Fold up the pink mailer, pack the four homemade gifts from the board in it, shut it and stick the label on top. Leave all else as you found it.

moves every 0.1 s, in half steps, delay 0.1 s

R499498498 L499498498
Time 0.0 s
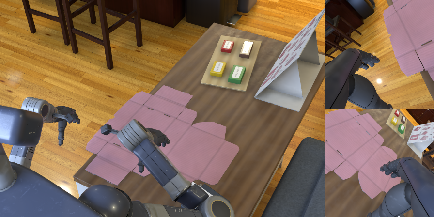C543 R480778498500600500536500593096t515488623i521606624m504606625r487607622l472604602e524760426 L405800549500600500464500407096t515512623i521394624m504394625r487393622l472396602e372796469

B500502498
B500507494
L498500499 B501515488
B501523482
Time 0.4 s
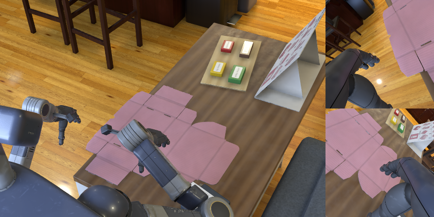C543 R480778497500600500537500593096t515488623i521606624m504606625r487607622l472604602e523760425 L406799549500600500463500407096t515512623i521394624m504394625r487393622l472396602e371796469

B501529477
B502536472
B503542467
R498500499 B503548462
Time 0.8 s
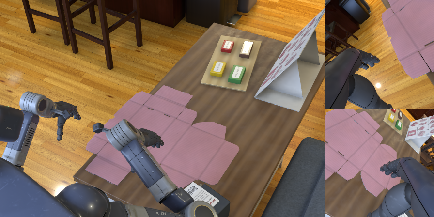C543 R474777497500600500544500590096t515488623i521606624m504606625r487607622l472604602e513760423 L404799555500600500456500410096t515512623i521394624m504394625r487393622l472396602e365796477

B503552458
B504557454
B505561451
B505564448
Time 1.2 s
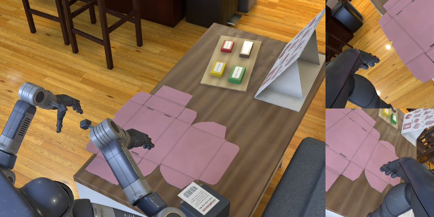C543 R465778498500600500556500583096t515488623i521606624m504606625r487607622l472604602e495760419 L404799564500600500444500417096t515512623i521394624m504394625r487393622l472396602e355796492

B505566447
B506568445
B506569444
B505569445
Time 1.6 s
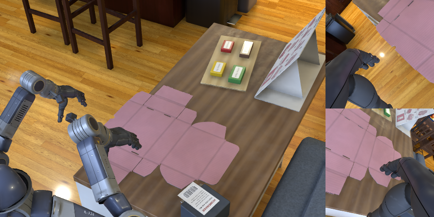C543 R453778501500600500571500571096t515488623i521606624m504606625r487607622l472604602e464760418 L405799578500600500429500429096t515512623i521394624m504394625r487393622l472396602e342796519

B505568446
B505567446
B505565448
B505561451
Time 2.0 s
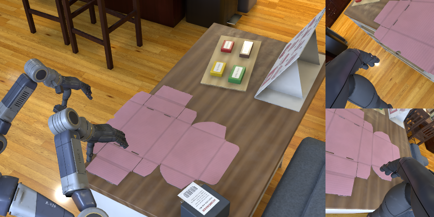C543 R442778506500600500582500558096t515488623i521606624m504606625r487607622l472604602e440760422 L408800590500600500418500442096t515512623i521394624m504394625r487393622l472396602e336796541

B505557454
B504553457
B503549461
B502543466
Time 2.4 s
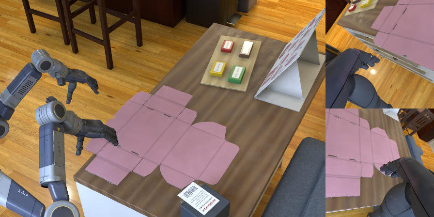C543 R436778511500600500588500548096t515488623i521606624m504606625r487607622l472604602e425760426 L412800598500600500412500453096t515512623i521394624m504394625r487393622l472396602e335796556

B502536471
B502530476
B501523481
B500516487
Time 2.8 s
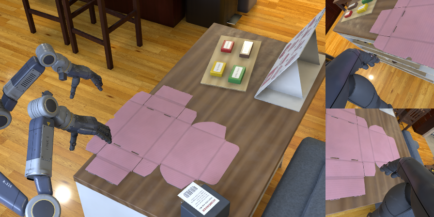C543 R431778515500600500592500539096t515488623i521606624m504606625r487607622l472604602e410760433 L415800604500600500408500461096t515512623i521394624m504394625r487393622l472396602e335796571

B500509493
B501504497
B502504496
B505510491
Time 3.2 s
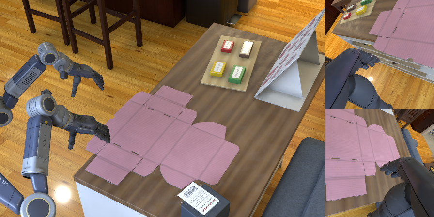C543 R430777515500600500593500538096t515488623i521606624m504606625r487607622l472604602e409760434 L416799604500600500407500462096t515512623i521394624m504394625r487393622l472396602e335796573

B508517486
B511523482
B513528477
B516534472
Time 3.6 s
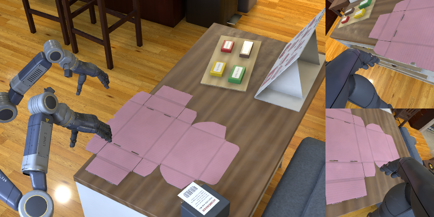C543 R432778519500600500595500533096t515488623i521606624m504606625r487607622l472604602e405760439 L422800609500600500405500468096t515512623i521394624m504394625r487393622l472396602e340796583

B518538468
B521542465
B523547461
B525551458
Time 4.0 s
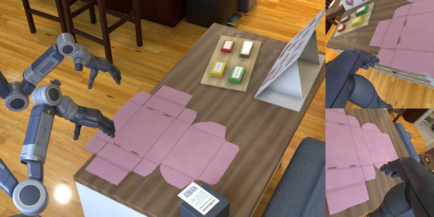C543 R435778525500600500598500522096t515488623i521606624m504606625r487607622l472604602e400760450 L435799616500600500402500478096t515512623i521394624m504394625r487393622l472396602e350796600

B527554455
B529557452
B530559450
B531561449
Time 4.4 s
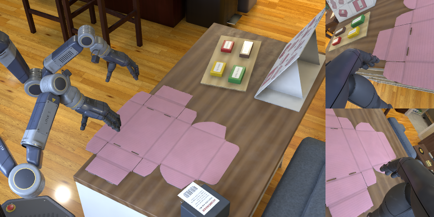C543 R440778535500600500600500507096t515488623i521606624m504606625r487607622l472604602e394760465 L454800625500600500400500493096t515512623i521394624m504394625r487393622l472396602e367796620

B531562448
B532563447
B532563447
B532563447
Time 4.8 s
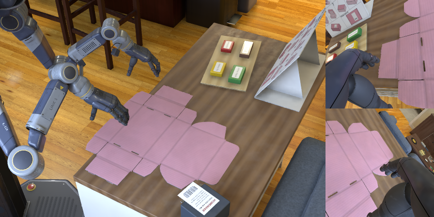C543 R446778543500600500600500493096t515488623i521606624m504606625r487607622l472604602e391760478 L473799630500600500400500507096t515512623i521394624m504394625r487393622l472396602e384796636

B532562448
B531561449
B530559450
B528556452
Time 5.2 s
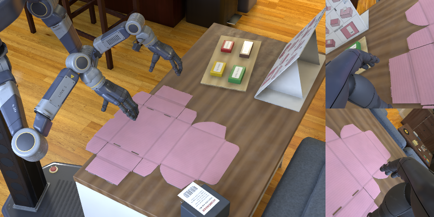C543 R456778552500600500597500475096t515488623i521606624m504606625r487607622l472604602e390760500 L498800633500600500403500525096t515512623i521394624m504394625r487393622l472396602e414796656

B527553455
B525550458
B523547461
B520543465
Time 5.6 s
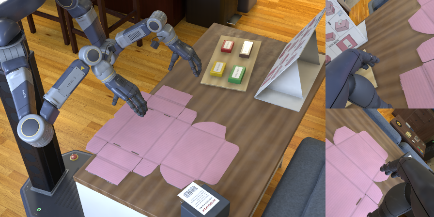C543 R463778557500600500593500464096t515488623i521606624m504606625r487607622l472604602e391760511 L514800632500600500407500536096t515512623i521394624m504394625r487393622l472396602e431796664

B518538469
B516533473
B513527477
B510522482
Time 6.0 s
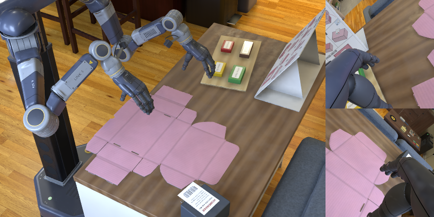C543 R469778560500600500589500455096t515488623i521606624m504606625r487607622l472604602e393760522 L527800630500600500411500545096t515512623i521394624m504394625r487393622l472396602e448796670

B508517486
B505511491
hold
hold
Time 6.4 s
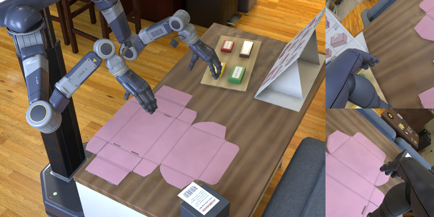C543 R472778561500600500588500452096t515488623i521606624m504606625r487607622l472604602e394760527 L532800629500600500412500548096t515512623i521394624m504394625r487393622l472396602e456796672

hold
hold
hold
hold
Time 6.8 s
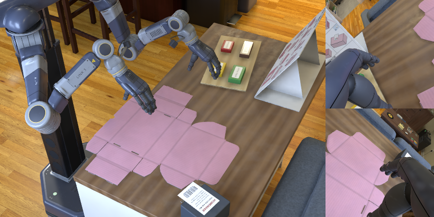C543 R471778561500600500588500452096t515488623i521606624m504606625r487607622l472604602e394760527 L531799628500600500412500548096t515512623i521394624m504394625r487393622l472396602e456796672

hold
hold
hold
hold
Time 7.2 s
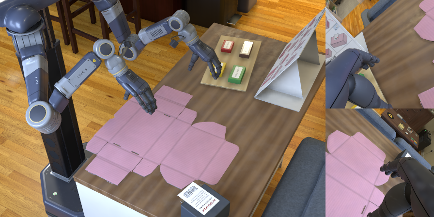C543 R471778561500600500588500452096t515488623i521606624m504606625r487607622l472604602e394760527 L531800629500600500412500548096t515512623i521394624m504394625r487393622l472396602e456796672

Li498500500m500513500r500505501
Li496500500m500539491r500528499l501515506
Li495500500m501556468r501560478l505546502
Lm502546454r502558452l507563477
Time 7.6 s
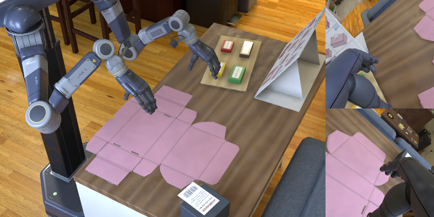C543 R471778561500600500588500452096t515488623i521606624m504606625r487607622l472604602e394760527 L531800629500600500412500548083t515512623i517394624m504434614r486427619l473415609e456796672

Li498500500m502522460r504533448l506547454
Lr502507467l504518458
Ll500500480
Lr500500498l501500496
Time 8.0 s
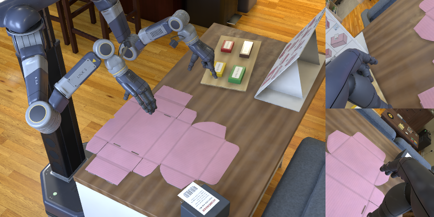C543 R471778561500600500588500452096t515488623i521606624m504606625r487607622l472604602e394760527 L531800629500600500412500548072t515512623i516395624m506456575r490459568l479462564e456796672

Lr500500499l501500498
Ri498500500m500487500r500495501
Ri496500500m500461491r500472499l501485506 Ll500499498
Ri495500500m501444468r501440477l505454502
Rm502454454r502442452l507437477
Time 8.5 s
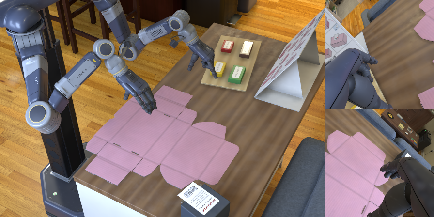C543 R471778561500600500588500452089t515488623i518605624m504578621r487587622l473595607e394760527 L531800629500600500412500548072t515512623i515394624m506456575r490459566l479461560e456796672

Ri498500500m502478460r505467448l506453454
Rr502492472l504483460
Rr500500489l500499479
Rl501500496
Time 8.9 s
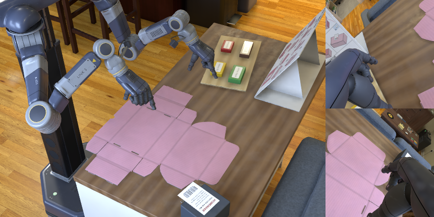C543 R471778561500600500588500452072t515488623i516605624m506544575r490540570l478539565e394760527 L531800629500600500412500548072t515512623i515394624m506456575r490459566l479461560e456796672

R498504493498494499500t500506501i500494501r500501496l501500496 L497500497501506498500t500494502i500506502
R497518474497482497500t500512501i500489501r500500498 L490502483499520496500t500488501i500511501
R495528459495472496500t500513501i500488501 L483504472499532496500i500512501
R492532454495468496500t500511498i500487493 L480504467500536494500t500490499i500511496
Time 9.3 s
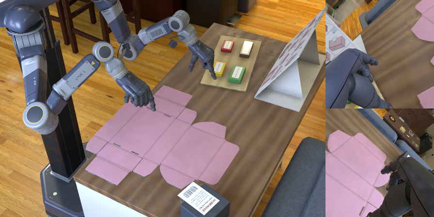C543 R471779558501600499591499458062t515494624i516599625m506544575r490540566l479539560e390762526 L531800627501600500416501554063t515507625i515401626m506456575r490459566l479461560e456796672

R492530454495468496500t500511492i500486487 L482506468500536494500t500491495i500512489
R494532455495468496500t500513483i500487483 L483506470500536494500t500489489i500513483
R496532455495466496500t501510485i500497492 L483504470498536493500t500488484i500509487
R496530455495468496500t500504491i501498495e451504505 L481506470498536493500t499495491i500503493
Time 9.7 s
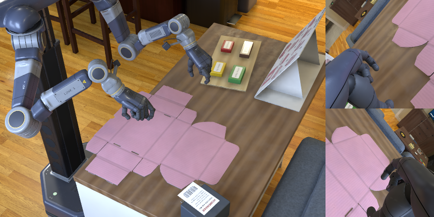C543 R470787547503600495598496482036t516511617i516580612m506544575r490540566l479539559e375766527 L527801619506600499434504575039t515492620i516419615m506456575r490459566l479461560e455796673

R494530455493468494500t499500500i500499500e457500505 L483506470500536494500t500496493i500501498
R493532452493468496500t500504500i501494497m500500498r500500499l500500499 L483504470500536494500t500498499i500502499m500500499r500500499l500500499
R495532453495468496500t500502500i500499500m500499500r499500500l500501500 L483504470500534494500t500500499i500500499m500501500r500501500
R494530455495466496500t501507497i501495498m500499498r500500499l500500499 L483506470500534494500t501499498
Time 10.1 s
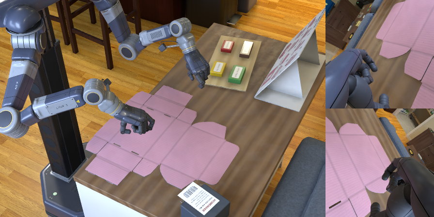C543 R469795535508599492599492510028t516517609i516575608m506544574r490540565l479539559e364767529 L523803611511599497461507592029t515484609i516423607m506456574r490459566l479461560e457796673

R493530457493466496500t500499498i499502500m500500501r500500501l500500501 L483506470498536493500i500499500
R496530455493468496500t500498499 L483504470498536493500
R497532460495472496500 L485508473500534494500
R500534469495478496500 L488514476499528496500m500499500
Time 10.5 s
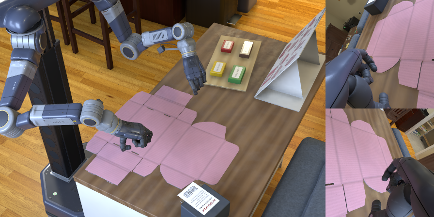C543 R469802525513599491593491534028t516517607i516576607m506544574r490540566l479539560e363768529 L520804604515599493488509599028t516483607i516423607m506457575r490460566l479461559e459794672

R503536480497484497500i500501500 L493522481499518498500
R507538490498492499500 L500534485499508498500
R507532498 L504534493
R503516503e506500500 L502518499500500500500
